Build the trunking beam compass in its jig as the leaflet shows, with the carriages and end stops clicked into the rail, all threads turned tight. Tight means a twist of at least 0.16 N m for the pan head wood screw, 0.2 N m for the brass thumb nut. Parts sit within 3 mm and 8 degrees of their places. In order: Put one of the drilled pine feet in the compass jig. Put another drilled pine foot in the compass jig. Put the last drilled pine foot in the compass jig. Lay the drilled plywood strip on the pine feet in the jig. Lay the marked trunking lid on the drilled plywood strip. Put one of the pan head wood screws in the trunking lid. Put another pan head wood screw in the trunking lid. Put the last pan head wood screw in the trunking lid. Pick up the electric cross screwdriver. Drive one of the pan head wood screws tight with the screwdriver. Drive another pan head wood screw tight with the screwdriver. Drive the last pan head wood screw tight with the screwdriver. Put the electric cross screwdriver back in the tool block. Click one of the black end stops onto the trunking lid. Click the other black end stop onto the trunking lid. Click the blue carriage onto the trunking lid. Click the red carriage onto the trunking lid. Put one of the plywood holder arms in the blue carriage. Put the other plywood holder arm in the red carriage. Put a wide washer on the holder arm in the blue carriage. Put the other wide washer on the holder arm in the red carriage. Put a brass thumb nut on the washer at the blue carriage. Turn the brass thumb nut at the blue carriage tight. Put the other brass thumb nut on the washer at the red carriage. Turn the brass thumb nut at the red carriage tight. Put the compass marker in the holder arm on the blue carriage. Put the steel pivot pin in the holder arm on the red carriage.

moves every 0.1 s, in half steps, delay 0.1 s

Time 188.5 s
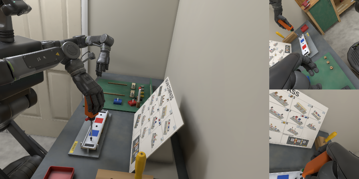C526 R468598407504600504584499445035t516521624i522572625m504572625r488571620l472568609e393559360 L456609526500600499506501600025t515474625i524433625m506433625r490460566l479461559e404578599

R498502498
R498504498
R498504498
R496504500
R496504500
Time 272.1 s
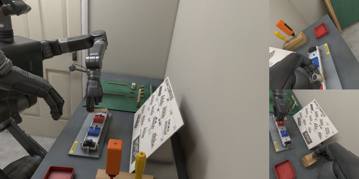C526 R444572348500600500585500553064t514507624i521586626m504587626r487587622l473589609e361565340 L458621437500600500483500599011t515467624i524439625m506442625r490457556l478458551e451558541

L486498414498532498500
L488502432498526498500
L490508454498516500500
L494512474
L496510490500502500500t500488496i499506498
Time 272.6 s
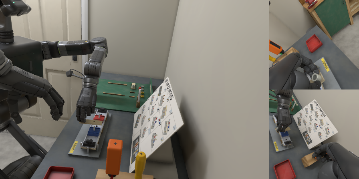C526 R444572348500600500585500553064t514507624i521586626m504587626r487587622l473589609e361565340 L455623418499600500505500600011t515467624i524439625m506442625r490457556l478458551e454566520

Lt500491497i499505498m500505497
L500498502
Lm500505498
Li499505499
hold
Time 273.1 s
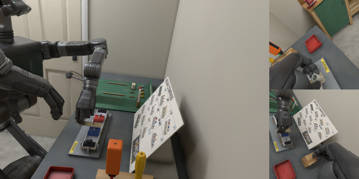C526 R444572348500600500585500553064t514507624i521586626m504587625r487587622l473589609e361565340 L455624417500600500505500600012t515468624i524439625m506442625r490457556l478458551e454566519

hold
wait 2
L500498506t500489497i499506498m500506497
Le498490498
Lt500488497
L498496502
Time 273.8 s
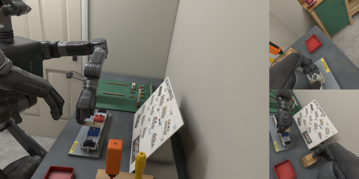C526 R444572348500600500585500553064t514507624i521586626m504587626r487587622l473589609e361565340 L455624418500600500505500600012t515468624i524440625m506442625r490457556l478458551e454564519

hold
Lt501487496
L500498502498504498500i498506498m499507497
L502502504496510494500t501486496i498507498
L502506506496510494500
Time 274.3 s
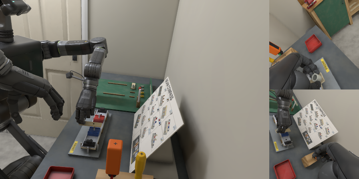C526 R444572348500600500585500553064t514507624i521586626m504587626r487587622l473589609e361565340 L455624418500600500506500600011t515467624i524439625m506442625r490457556l478458551e454565519

L500506504
L500504502498502500500
L500504502
L498502502
L496502502
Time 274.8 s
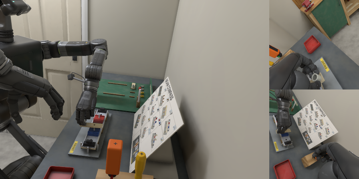C526 R444572348500600500585500553064t514507624i521586626m504587625r487587622l473589609e361565340 L456626418502600498511502599011t515467624i523439625m506442625r490457556l478458551e454567520

hold
L498500500
L500498500
L502500502
L504498504
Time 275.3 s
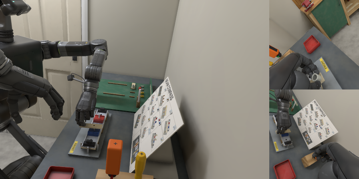C526 R444572348500600500585500553064t514507624i521586626m504587626r487587622l473589609e361565340 L455626418502600498511502599011t515467624i523439625m506442625r490457556l478458551e454567520

L502500506
L500498508t500489497i499507498m500505498
L496500508t499491497i499506498
L496500504
L494500500
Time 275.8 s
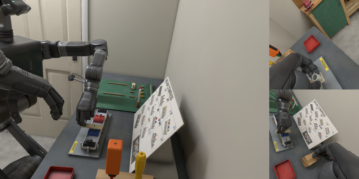C526 R444572348500600500585500553064t514507624i521586626m504587626r487587622l473589609e361565340 L456627419502600497511502599011t515467624i524439625m506442625r490457556l478458551e454568521

L496502498502500500500t501490497
L498504500504500500500
L500506500508500500500
L500510500512500498500
L500510498512500498500
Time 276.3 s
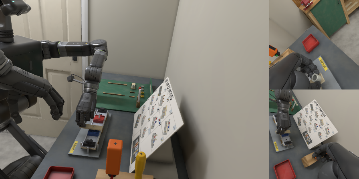C526 R444572348500600500585500553064t514507624i521586626m504587626r487587622l473589609e361565340 L456628418502600501511499599012t514468624i523439625m506442625r490457556l478458551e454568519

L500508500
L498506502502500500500
L498504502
L498500500498500500500
L498500502492500500500
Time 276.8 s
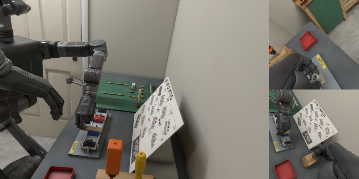C526 R444572348500600500585500553064t514507624i521586626m504587626r487587622l473589609e361565340 L456631418503600506511494599012t515468624i523439625m506442625r490457556l478458551e454568515

L498500506488500500500
L498502508488500500500
L500502508490500500500
hold
hold
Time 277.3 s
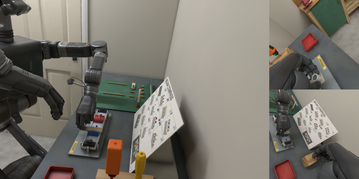C526 R444572348500600500585500553064t514507624i521586626m504587626r487587622l473589609e361565340 L456632418503600498511502599012t515468624i524439625m506442625r490457556l478458551e455570520

hold
Lt500494498i500503499m500503499
Lt500499500i500501500m500501500
Lt500501500i500499500m500499500
Lt500501500i500498500m500498500
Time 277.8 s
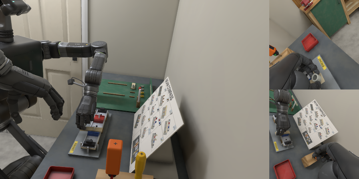C526 R444572348500600500585500553064t514507624i521586626m504587626r487587622l473589609e361565340 L456632418503600498511502599012t515468624i524439625m506442625r490457556l478458551e455570520

Lt500502500i500498500m500497500
L500492502t500502500i500497500m500497500
L500474504t500507500i500493500m500491500r500501502l500501501
L502458510500496500500t500506500m500491500r500501504l500501503
L512454538500486500500r500503505l501503504e494462538
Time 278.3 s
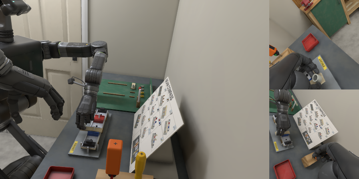C526 R444572348500600500585500553064t514507624i521586626m504587626r487587622l473589609e361565340 L456630418502600498511502599021t514472624i524435625m506437625r490458556l478459551e455570520

L524462570500476500500r500501506l501501505
L536474596500470500500m501499500
L538492604500468502500r500499503l500500503
L540496604500468502500r500500502
L538498604502466502500r500500502l500500502
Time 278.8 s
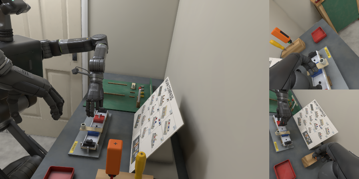C526 R444572348500600500585500553064t514507624i521586626m504587626r487587622l473589609e360565340 L464622438503600498488503599031t514476624i524430625m507430625r490459564l479461558e451563543

L538498604502466500500e468484584
L538498604502468500500e466488578
L540498606502468500500e462496580
L540498606500466502500
L540500606500466502500
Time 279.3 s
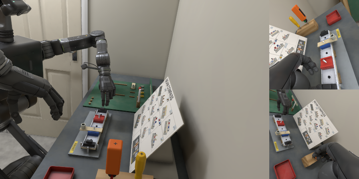C526 R444572348500600500585500553064t514507624i521586626m504587626r487587622l473589609e361565340 L473622462503600499462502593031t514477624i524430625m507430625r490459566l478461559e445561560

L540498606500468500500
L540498606502468500500
L540498606502466500500e456510554
L540498604502466500500e456510550
L540496602500466500500e458512544
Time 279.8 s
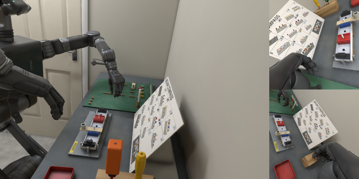C526 R444572348500600500585500553064t514507624i521586626m504587626r487587622l473589609e361565340 L484622489502600500436501577031t514477624i524430625m507430625r490459566l478461559e433565577

L540500604500466502500e458516542
L540498604500468500500e462512534
L540498604502468500500e464516532
L538496604502468500500e468514526
L538498602500466500500
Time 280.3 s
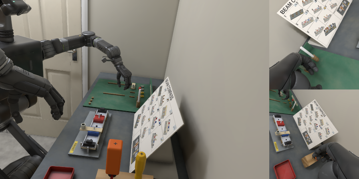C526 R444572349500600500585500553064t514507624i521586626m504587625r487587622l473589609e361565340 L495622515501600500417501555031t514477624i524430625m507430625r490459566l478461559e423569588

L540498604500466500500
L540498604500468500500
L538498604500468500500
L538500600500468500500
L536502594500468500500
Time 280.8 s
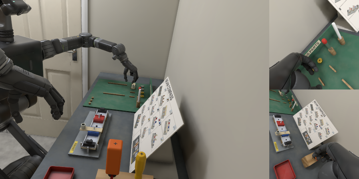C526 R444572349500600500585500553064t514507624i521586626m504587626r487587622l473589609e361565340 L506622542500600500404501529031t514477624i524430625m507430625r490459566l478461559e417572592

L530514580502472500500
L522526560502478500500
L512532532500486500500
L504530512500492500500
L498520500e502496498
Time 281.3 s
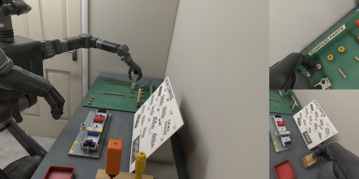C526 R444572349500600500585500553064t514507624i521586626m504587626r487587622l473589609e361565340 L513627560500600499400500507031t514477624i524430625m507430625r490459566l478461559e417574593

hold
hold
hold
hold
hold
hold
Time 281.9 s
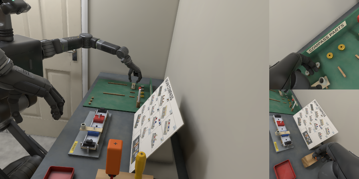C526 R444572349500600500585500553064t514507624i521586626m504587625r487587622l473589609e360564340 L513630560500600500400500506031t514477624i524430625m507430625r490459566l478461559e417573592

hold
L498496498
L498496496
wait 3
L496512500
L496526500500498498500
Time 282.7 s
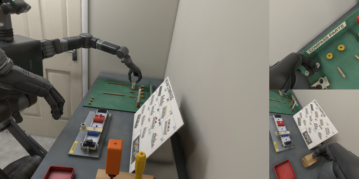C526 R444572349500600500585500553064t514507624i521586626m504587626r487587622l473589609e360564340 L513630559500600500400500506031t514477624i524430625m507430625r490459566l478461559e417573592

L496536502
L498534502
L498530500
L498522500
L498510500
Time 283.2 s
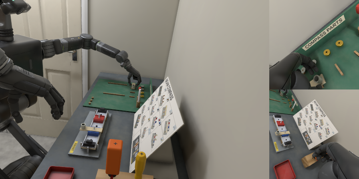C526 R444572349500600500585500553064t514507624i521586626m504587626r487587622l473589609e360564340 L513638559500600500400500505031t514477624i524430625m507430625r490459566l478461559e418575592

L498502500
hold
hold
Lt501497500i500503500m500503500
Lt501495500i500505500m500505500
Li500505500
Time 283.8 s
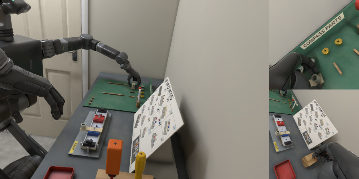C526 R444572349500600500585500553064t514507624i521586626m504587626r487587622l473589609e360564340 L513640559501600500400501505028t515475624i524432625m507431625r490459566l478461559e418575592

Lt500496500i500505500m500505500
Lt500496500i500505500m500505500
Lt500496500i500505500m500505500
Lt500496500i500505500m500505500
Lt500501500i500505500m500501500
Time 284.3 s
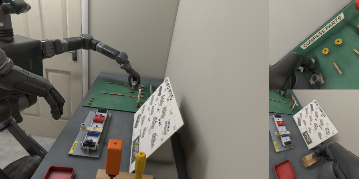C526 R444572349500600500585500553064t514507624i521586626m504587626r487587622l473589609e360564340 L513640559501600500400501505015t515469625i524440626m507439626r490459566l478461559e418575592

Lt500499500i500502500m500501500
Lt500492498i499503499m499504498
Lt501485496i498504498m499507497r500500497l500500497
Ll501500497
Li499506498m500507497r500500497
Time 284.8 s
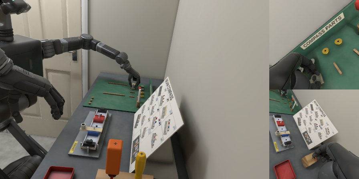C526 R444572349500600500585500553064t514507624i521586626m504587626r487587622l473589609e360564340 L513640559500600500400500505012t515468624i524442625m506440625r490459564l478461558e418575592

L498492500r500500497l501499498
L498484500l501499498
L498466498500502500500r500500497l500500498
L496452494500506500500r500500497l500500498
L486442472502516500500
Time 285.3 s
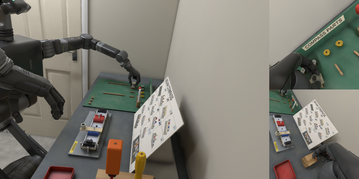C526 R444572349500600500585500553064t514507624i521586626m504587626r487587622l473589609e360564340 L513636559500600500400500506012t515468624i524442625m506440625r490459560l479460554e417575592

L472444444500528500500r500499497l500499498
L460460418500534500500
L454478406500536500500l500499498
L450490400500538500500r499499499l500499499
L450494400500538500500
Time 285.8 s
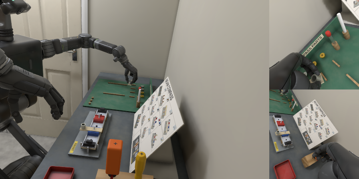C526 R444572349500600500585500553064t514507624i521586626m504587625r487587622l473589609e360564340 L505626542501600500405501531012t515468624i524442625m506440625r490459557l478459551e416574593

L452494402500538500500t501487496r499499499
L452492400500538502500t501488496r500499499
L452492402498538502500t501487496
L452492400498538500500t500488496
L452492402500538500500t501487496m500508497
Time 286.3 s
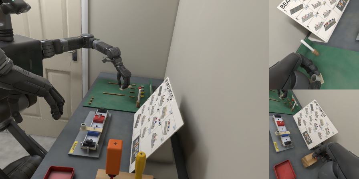C526 R444572349500600500585500553064t514507624i521586626m504587626r487587622l473589609e360564340 L492625517500600500421500561012t515468624i524442625m506440625r490457556l478458551e420573590

L452492402500538500500t501488497m500507497
L450494400500538502500
L452492402498536500500t501487496m499508497
L452492402498536500500
L452492402498538500500
